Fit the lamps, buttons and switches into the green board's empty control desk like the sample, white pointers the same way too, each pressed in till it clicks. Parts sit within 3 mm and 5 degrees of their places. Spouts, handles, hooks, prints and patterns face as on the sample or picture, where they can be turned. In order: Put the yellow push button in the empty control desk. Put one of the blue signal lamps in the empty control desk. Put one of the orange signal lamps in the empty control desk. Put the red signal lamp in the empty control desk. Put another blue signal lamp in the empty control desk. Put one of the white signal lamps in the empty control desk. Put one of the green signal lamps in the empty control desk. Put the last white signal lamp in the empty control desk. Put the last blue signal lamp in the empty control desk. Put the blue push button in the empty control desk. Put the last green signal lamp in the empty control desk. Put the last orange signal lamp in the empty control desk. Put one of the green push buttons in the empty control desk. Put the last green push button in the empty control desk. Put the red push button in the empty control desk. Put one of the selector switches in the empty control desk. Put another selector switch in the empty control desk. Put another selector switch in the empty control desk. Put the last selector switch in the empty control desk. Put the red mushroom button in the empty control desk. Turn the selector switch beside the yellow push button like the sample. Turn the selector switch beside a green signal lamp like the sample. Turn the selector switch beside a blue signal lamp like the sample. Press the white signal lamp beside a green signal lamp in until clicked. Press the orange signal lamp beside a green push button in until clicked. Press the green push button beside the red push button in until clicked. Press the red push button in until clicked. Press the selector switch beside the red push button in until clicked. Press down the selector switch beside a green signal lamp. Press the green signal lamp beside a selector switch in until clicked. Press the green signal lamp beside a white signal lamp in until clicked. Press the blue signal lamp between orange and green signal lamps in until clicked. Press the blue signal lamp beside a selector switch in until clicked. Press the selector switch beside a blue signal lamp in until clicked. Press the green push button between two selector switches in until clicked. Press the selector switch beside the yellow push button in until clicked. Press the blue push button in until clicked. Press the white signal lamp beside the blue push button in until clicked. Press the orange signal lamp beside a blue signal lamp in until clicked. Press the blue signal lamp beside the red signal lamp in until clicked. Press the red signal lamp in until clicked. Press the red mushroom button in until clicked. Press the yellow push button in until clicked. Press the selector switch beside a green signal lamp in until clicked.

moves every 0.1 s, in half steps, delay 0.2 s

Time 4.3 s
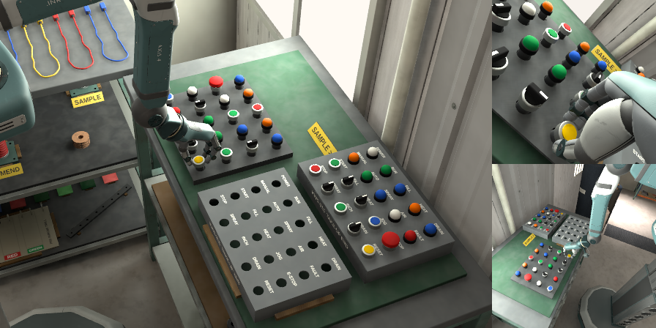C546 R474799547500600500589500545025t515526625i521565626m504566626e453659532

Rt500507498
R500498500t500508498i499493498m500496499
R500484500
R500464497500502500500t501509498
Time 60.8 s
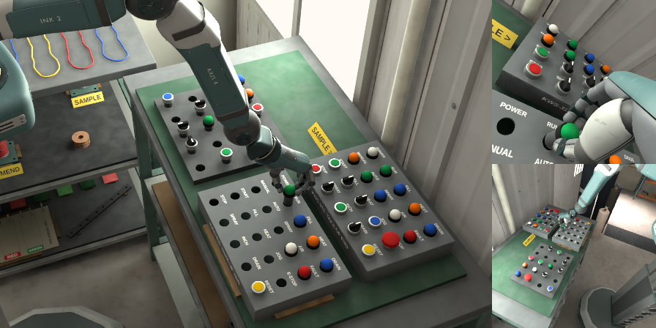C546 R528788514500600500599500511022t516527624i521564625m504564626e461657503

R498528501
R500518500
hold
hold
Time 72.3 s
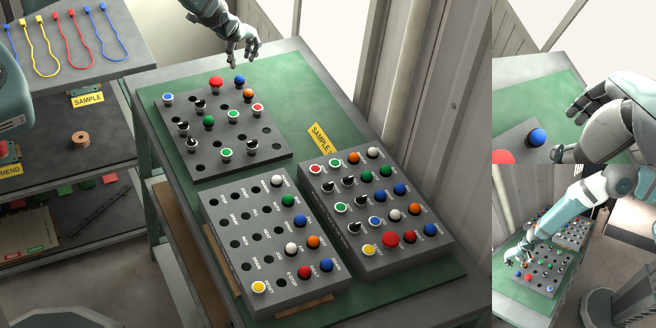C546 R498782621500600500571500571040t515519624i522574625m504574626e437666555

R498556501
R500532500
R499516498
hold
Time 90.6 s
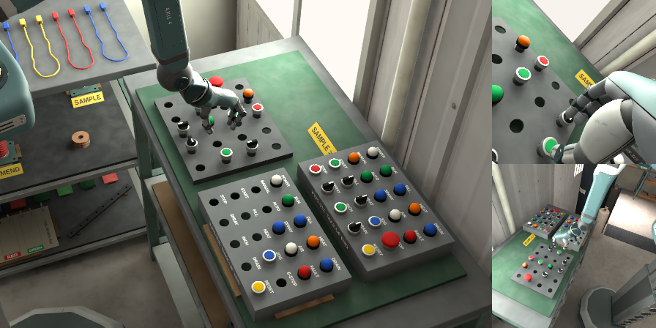C546 R486781559500600500587500549040t515520624i522574625m504574626e447643533

R470546580500484500500
R481568552500488500500
R491578523
R495562507
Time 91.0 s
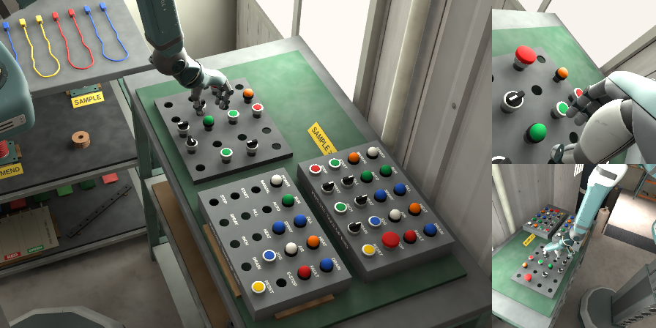C546 R480786579500600500579500562040t515520624i522574625m504574626e442648545

R498536501
R498516501
R500504500
hold
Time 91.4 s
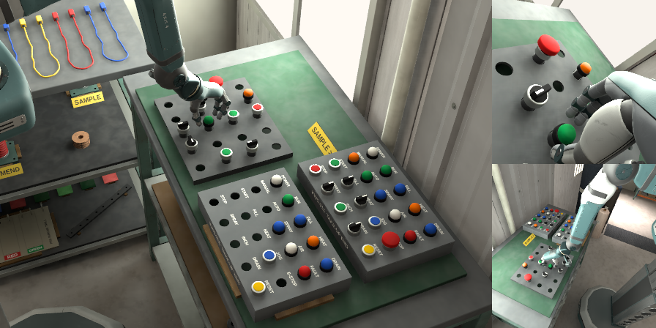C546 R478798582500600500577501564040t515520624i522574625m504574626e442661548

hold
Rt500506500i500495500m500494500
hold
Rt500506500i500495500m500494500
Rt500504500i500495500m500494500
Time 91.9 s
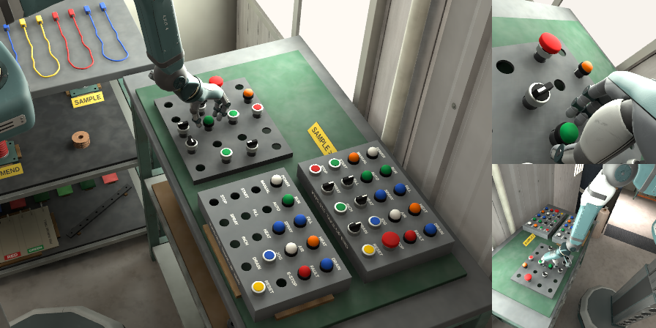C546 R478799582500600500577500564038t515521624i522574625m504573626e443661548

Rt500504500i500495500m500494500
Rt500504500i500495500m500494500
Rt500499500i500495500m500499499
Ri500495500
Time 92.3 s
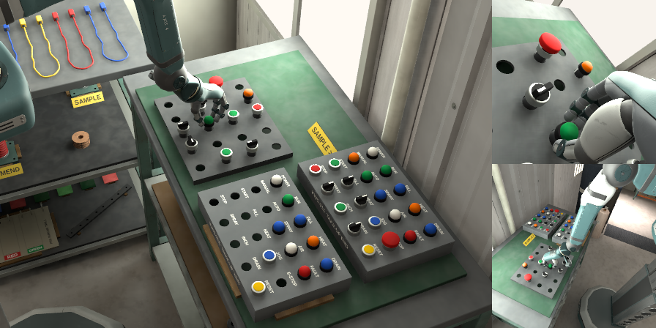C546 R478799582500600500577500564026t515526624i522568625m504566626e443661548

Rt500504499i499499499m500497499
Rt501510498i499498499m500496499
Rt501511498i499498499m500496499
Ri500496499m500496499
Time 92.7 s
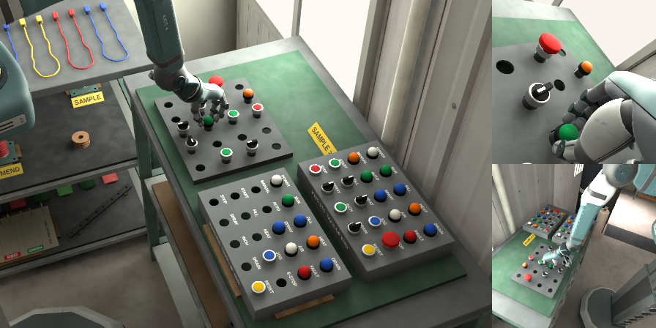C546 R478799582500600500577500564024t515525625i522563626m504564625e443661548

R500494500t500508498
R500480500
R502458496t500508498
R505432488500504500500m501495498
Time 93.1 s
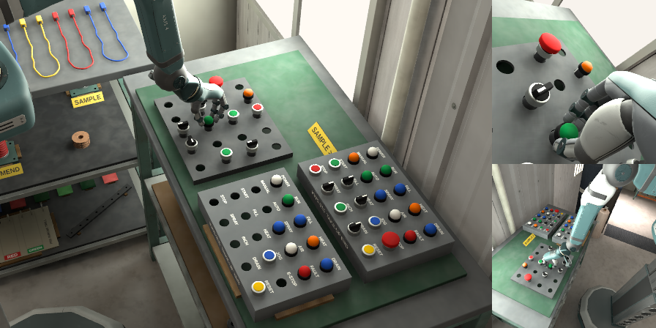C546 R478799582500600500577500564022t516528624i521564625m504564626e443661548

R517426468500508500500t500509498i500495499
R531440440500514500500
R543464417500520500500t500510497
R549484408500522500500t500511497i499495498m500494498
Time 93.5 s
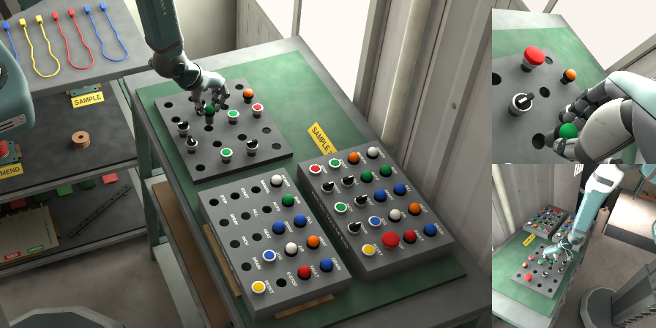C546 R479789581500600500578500562021t516528624i521564625m504564626e442649545

R550498404500524500500
R549500402500524500500
R549500400500524500500
R551500401500522500500
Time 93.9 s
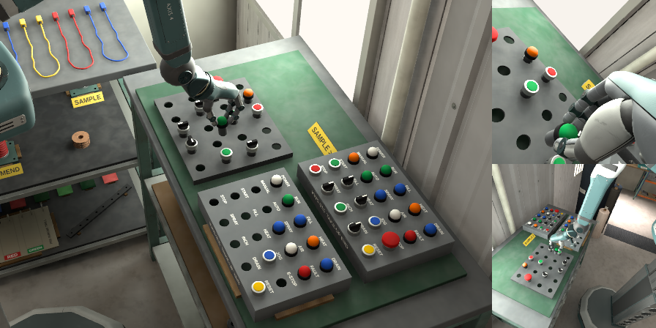C546 R489782561500600500588500548019t515528624i521563625m504563625e447644534

R551502401498522501500
R551500401498522501500
R552498400499522498500
R549500400499522498500
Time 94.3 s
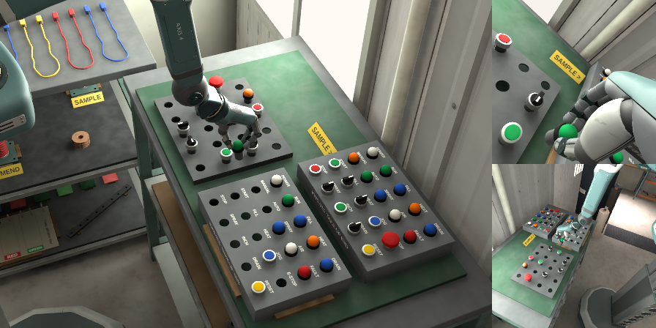C546 R499782541500600500595500532019t515529624i521563625m504563625e453644521

R548504401500522500500
R547506406500522500500
R537514423500516500500
R522522451499510498500
